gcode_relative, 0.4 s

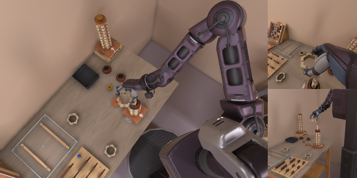R 358 84 312, -29 50 -82, 86 51 0, 53, tips 13 7 105, 20 73 106, 6 73 106, -9 36 47, -18 35 43. Base. Camera 151 150 1083, 28 -14 -95, -46 -89 0

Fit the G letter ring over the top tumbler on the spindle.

G91 G1 X-1.2 Y0.2 Z0.3 A0.0 B0.0 C0.0 S38.5
M100 (base) -14.1 -12.5 -5.3
